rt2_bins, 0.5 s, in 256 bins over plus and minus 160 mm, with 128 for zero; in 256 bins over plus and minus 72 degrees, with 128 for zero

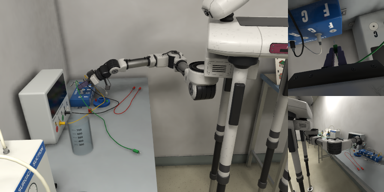R 905 -94 115, 84 21 -50, -24 97 0, 11. Base. Camera 254 1060 688, 21 -87 -45, -97 -23 -2

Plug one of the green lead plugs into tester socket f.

0 128 127 120 128 128 128 254 128 128 128
